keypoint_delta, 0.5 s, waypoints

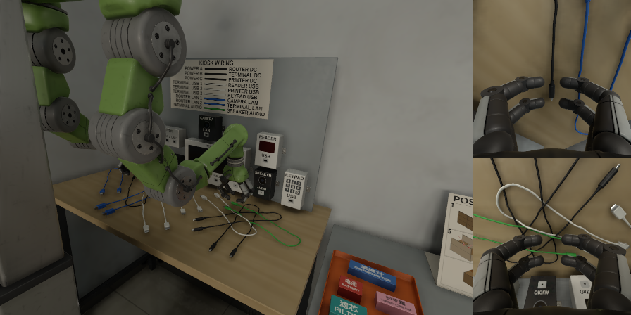R 21 404 814, 7 99 12, -87 0 49, 26, tips 18 -21 131, 18 21 131, -18 21 131, -18 -21 131. L -511 452 1136, -1 100 5, -97 0 -25, 21, tips 19 18 131, 18 -19 131, -18 -19 131, -18 19 131. Base. Camera 1336, 2 28 96, 100 -6 0

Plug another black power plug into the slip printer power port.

R500500500496500502504500497i500500500m500500500r500499500 L501538498495500498504500501i500500500m500500500r500500500 B500500500
